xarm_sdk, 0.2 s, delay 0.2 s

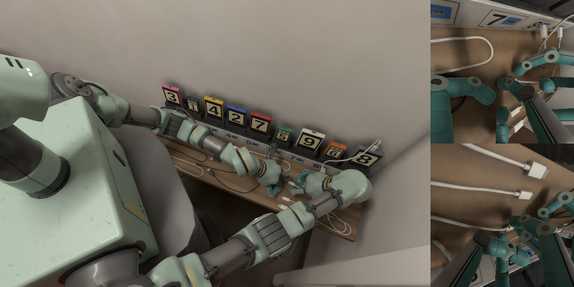R 561 -86 816, -21 43 -88, -38 79 48, 31, tips 0 28 103, 18 10 146, -18 10 147. L 537 -44 815, 62 -29 -73, 66 -31 68, 9, tips 0 0 147, 16 -10 108, -17 -10 108. Base. Camera 206 -245 1705, 17 45 -88, 90 -44 -5
right.set_servo_cartesian([561.5, -85.8, 815.8, 151.2, 0.0, -154.6])
right.set_gripper_position(185)
right.move_thumb(0.0, 28.2, 102.6)
right.move_index(18.3, 10.4, 146.3)
right.move_middle(-18.5, 10.3, 146.8)
left.set_servo_cartesian([536.5, -43.5, 814.9, 136.9, 0.0, 65.1])
left.set_gripper_position(57)
left.move_thumb(0.0, -0.2, 146.6)
left.move_index(16.3, -9.5, 108.4)
left.move_middle(-16.5, -9.6, 107.9)
base.move(0.0, 0.0, 0.0)

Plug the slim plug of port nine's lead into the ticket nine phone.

right.set_servo_cartesian([561.6, -85.6, 815.7, 151.2, 0.0, -154.6])
right.set_gripper_position(169)
right.move_thumb(0.0, 28.9, 103.0)
right.move_index(14.7, 8.4, 146.3)
right.move_middle(-14.9, 8.3, 146.3)
left.set_servo_cartesian([536.4, -42.9, 813.5, 137.0, 0.1, 65.2])
left.set_gripper_position(60)
left.move_thumb(0.0, -0.4, 146.4)
left.move_index(16.5, -9.8, 108.9)
left.move_middle(-16.4, -9.6, 107.8)
